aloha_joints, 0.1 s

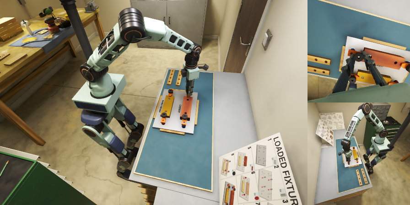R joints 13 45 45 99 -38 52 -161, 517 169 90, 1 1 -100, 48 -88 -1, 30. Torso joints 404. Base. Camera 549 -608 786, -23 66 -72, 96 25 -8
[0.228, 0.779, 0.781, 1.721, -0.664, 0.914, -2.818, 0.22, 0.404, 0.000, 0.000, 0.000]

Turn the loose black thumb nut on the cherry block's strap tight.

[0.181, 0.753, 0.709, 1.713, -0.594, 0.898, -2.548, 0.19, 0.404, 0.000, 0.000, 0.000]
